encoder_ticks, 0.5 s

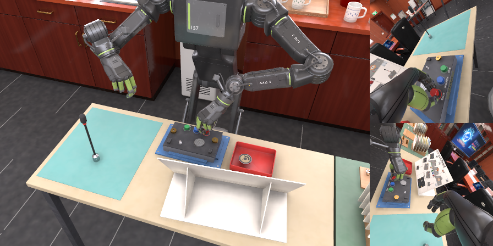R joints 53 32 -22 100 72 -100 -18, 498 -177 1084, 0 0 -100, 50 87 0, 31, tips 15 24 124, 24 70 125, 6 70 125, -10 40 66, -21 40 59. L joints 65 51 -95 122 40 -48 41, 393 96 873, 0 0 -100, -71 71 0, 15, tips 16 -31 124, 24 -62 125, 7 -60 126, -10 -43 56, -22 -42 51. Torso joints 471. Base. Camera 1280 328 1789, -68 -25 -69, -32 95 -2
2654,2417,1802,3186,2871,908,1841,31,15,24,124,24,70,125,6,70,125,-10,40,66,-21,40,59,2791,2624,966,3437,2500,1504,2518,15,16,-31,124,24,-62,125,7,-60,126,-10,-43,56,-22,-42,51,471,0,0,2048

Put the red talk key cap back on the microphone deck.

2654,2417,1802,3186,2871,908,1841,31,16,24,124,24,69,125,6,69,125,-10,40,66,-22,40,59,2781,2624,965,3431,2489,1511,2519,0,16,-42,122,23,-57,124,6,-56,124,-11,-43,56,-21,-41,52,471,0,0,2048
